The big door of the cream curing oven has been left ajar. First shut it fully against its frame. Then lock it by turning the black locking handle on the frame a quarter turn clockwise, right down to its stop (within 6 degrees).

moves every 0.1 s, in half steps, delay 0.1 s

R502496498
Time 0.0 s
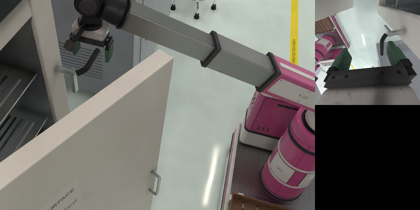C548 R466674454500600500404500527094e489636455

R516498500502500502500
R538502504503502507500
R566506508504504513500
R587508511507504517500
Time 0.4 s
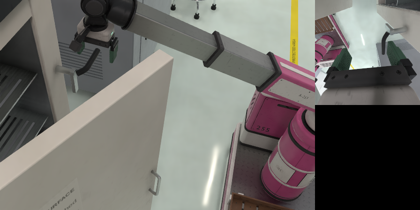C548 R472675455495600502404495528094e498637456

R604510510509504520500
R611512505509504520500
R613514499509506520500
R614514495509506520500
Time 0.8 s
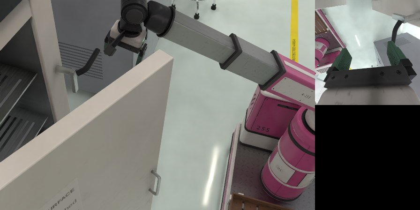C548 R495678457481598509407480531094e526642454

R613516487509506522500
R612518481509504522500
R610518470509504520500
R605520463509506520500
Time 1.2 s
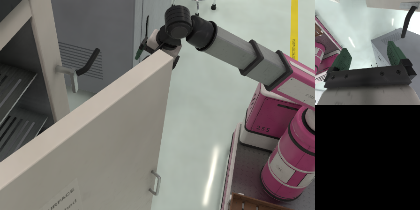C548 R518682453467593516413464532094e555649449

R599522450509506520500
R594524441509504522500
R585526430509504522500
R575528418507506519500
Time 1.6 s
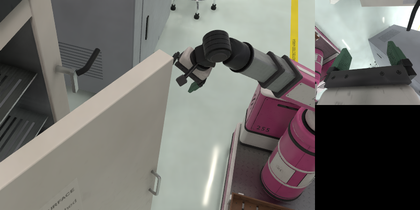C548 R537688442454586523421448532094e580659436

R561530408507506519500
R545530402509504520500
R526532399509504520500
R502536395507504519500
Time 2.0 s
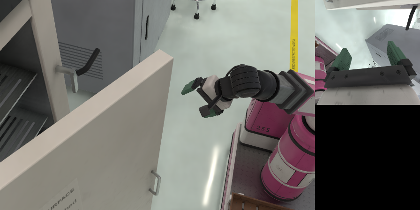C548 R547694422443576531430435531094e594669417

R475536397507504521500
R450536405509506522500
R427534418509506520500
R414530430507504519500
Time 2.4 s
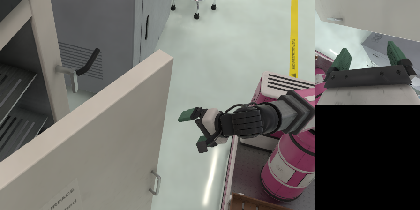C548 R538702402434565538443424530094e589680397

R413524444507504519500
R419520457506504517500
R436514470504502513500
R454508481505500509500
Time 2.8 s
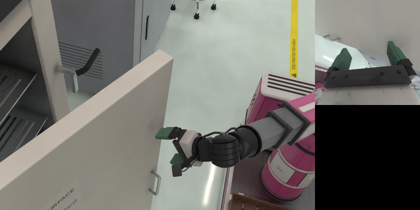C548 R521707393428554542453416527094e576688386

R473502490503500505500
hold
hold
R502498498
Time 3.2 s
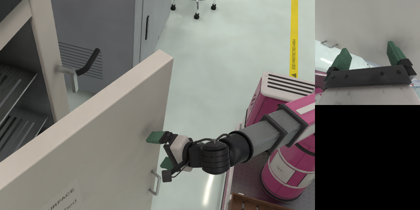C548 R517708391427552543455415526094e573689384

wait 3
R502496498
hold
hold
R500498500
R491498509500500502500
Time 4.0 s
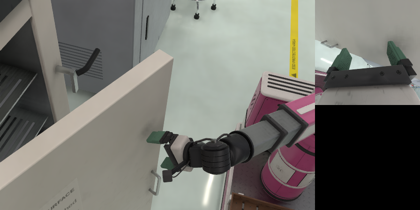C548 R517707391427552543455415526094e573689384

R479498517501500504500
R472498522
R470498526503498505500
R460500534503498505500
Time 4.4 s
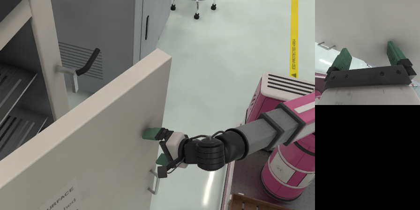C548 R512707396425550543457413525094e569690388

R453500541503498507500
R442500550503498507500
R433500555505498509500
R424500559504498511500
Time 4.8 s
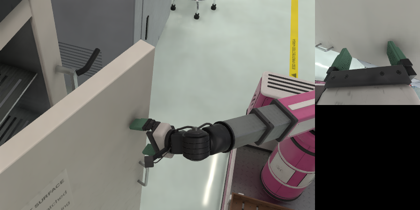C548 R500708406422545543461411522094e560692396

R420500561504498511500
R416500560504498511500
R412500557504496511500
R411500555506496511500
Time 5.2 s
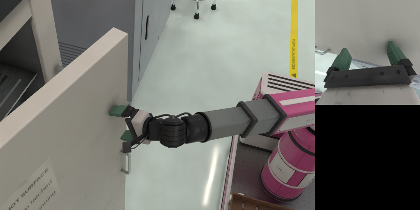C548 R483708418418537543467407518094e545696407

R411498553506498511500
R414498546505498509500
R419498540505498509500
R426498535505498509500
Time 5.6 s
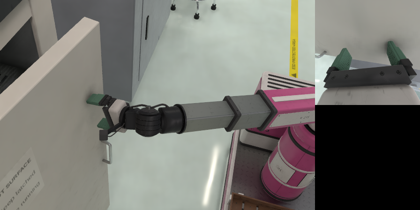C548 R464709429415530543474404513094e529699415

R430498532503498509500
R437498529503498507500
R442498525503498507500
R446498520503498507500
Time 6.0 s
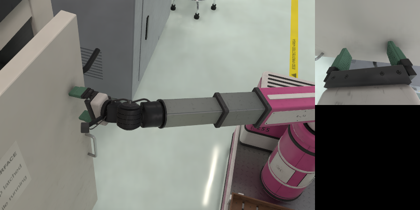C548 R450709435412524542479403511094e517701421

R451496517503498507500
R457496514503498505500
R466496513503500505500
R472496510501500504500
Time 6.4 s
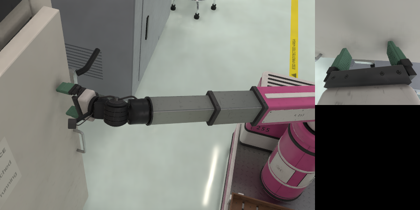C548 R441709439411520541482402509094e510703424

R477496507
R481496503502498502500
R488498502
R496498501
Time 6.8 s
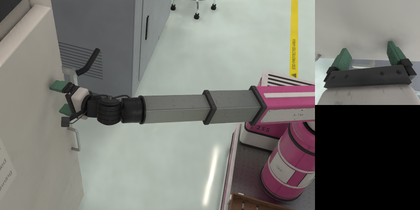C548 R436709440411518541484402508094e505704425

R500496500
hold
hold
R519500507
R540502518
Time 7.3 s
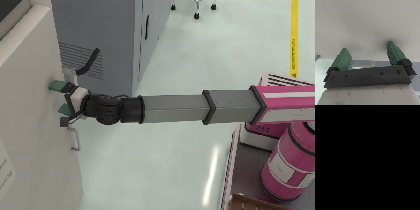C548 R437709441411518541484402507094e505704426

R557504539
R564504560
R559504580
R549502590
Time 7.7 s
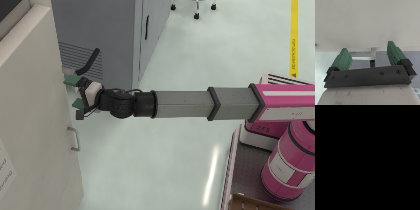C548 R449711453411518541484402507094e517706437

R537502601
R529500604
R518500606
R510498605
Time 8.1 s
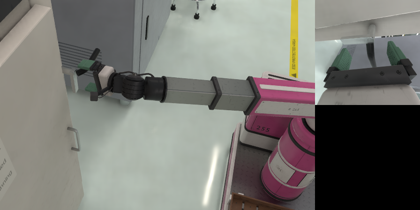C548 R455712475410518541484402507094e523707456

R504498594
R498496579
R495496558
R494496538
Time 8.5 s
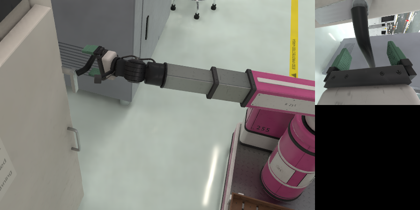C548 R454712492410518541484402507094e523707471

R499496518
R501496504
hold
hold
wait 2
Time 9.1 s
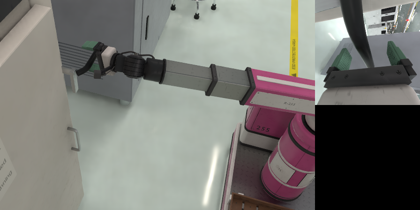C548 R454712494411518541484402507094e523707474

R503496496
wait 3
R507496497500500500467
R511496496500500500460
R511496496500500500460
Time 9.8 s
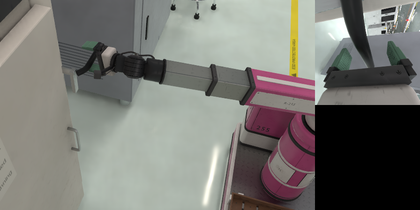C548 R455712494411518541484402508094e524707473

R507496497500500502460
R502496498500500502460
R500496498500500500460
R500496498500500500460
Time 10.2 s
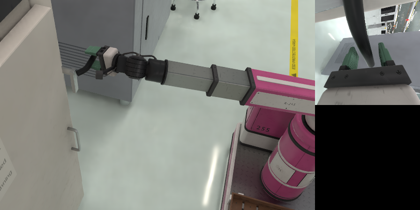C548 R455712494410518541484402508027e524707473

R503496496500500500490
R502496498498500500490
R502496498496500501490
R503502496490500502500
R501510496481500505500
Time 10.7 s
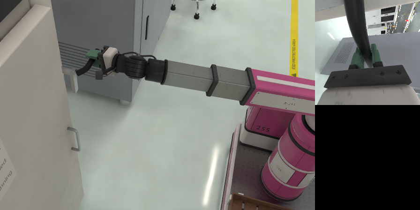C548 R455712494410518541484402507022e524707473

R501520494468500509500
R501526492460500512500
R500528488458500512500
R498528486458500512500
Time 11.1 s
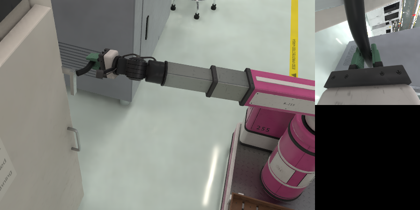C548 R455717493409521537489404527022e525711474

R498526484458500512500
R499526482458500512500
R497524479458500512500
R497522477458500512500
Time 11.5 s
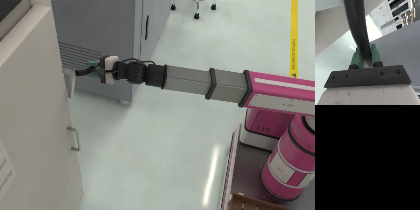C548 R454724490408523531497415553022e525716474

R496520475458500512500
R496518475456500511500
R494516473456500511500
R494514471456500511500
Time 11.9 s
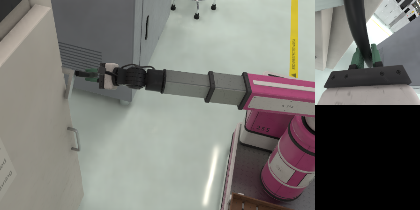C548 R453730486406523524503433574022e524721473

R495512469456500511500
R495510469456500511500
R493508467456500511500
R493504467456500511500
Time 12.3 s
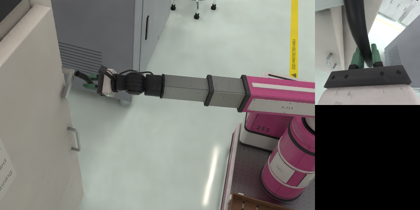C548 R452734480404521518507457590022e524725470

R493502467456500511500
R493500467458500510500
R495496469460500510500
R494494471462500508500
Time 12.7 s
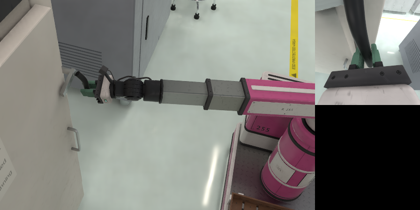C548 R450736473402518512509483598022e523728467

R496492475469498507500
R499492482475498506500
R500490488481500505500
R500490490485500504500
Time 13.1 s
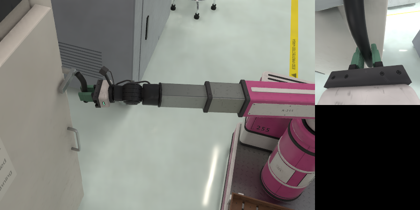C548 R448736469402516509509501600022e522729465

hold
hold
R501492494488500502540
R503492496488500502540
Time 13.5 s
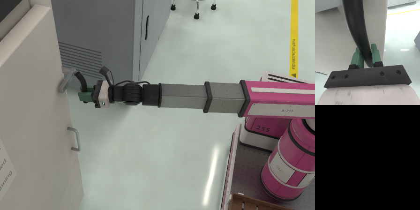C548 R448736469402515509510502599022e522729465

R503492496490498502540
R508496499492500501540
R527494498496500501532
R549490495498500500500
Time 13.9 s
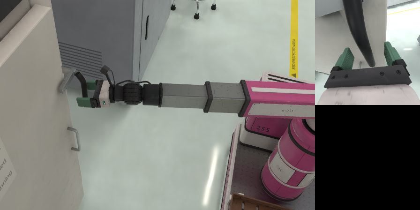C548 R451735468401515508509507599094e524728465

R576486493
R594484492
R599484491
R586486491
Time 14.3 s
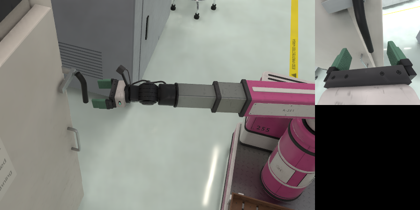C548 R468732467401515508509507599094e541726464

R564488494
R543490494
R523494497
hold
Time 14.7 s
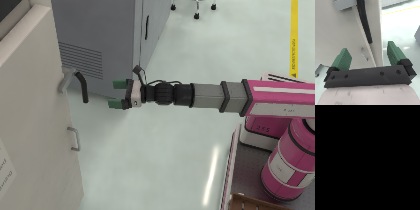C548 R478731466401515508509507599094e551725463

hold
hold
hold
hold
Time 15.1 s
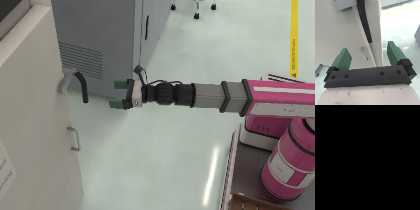C548 R478731466401515508509507599094e551725463

hold
hold
hold
hold
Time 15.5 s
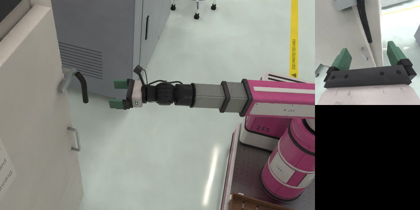C548 R478731466401515508509507599094e551725463

done
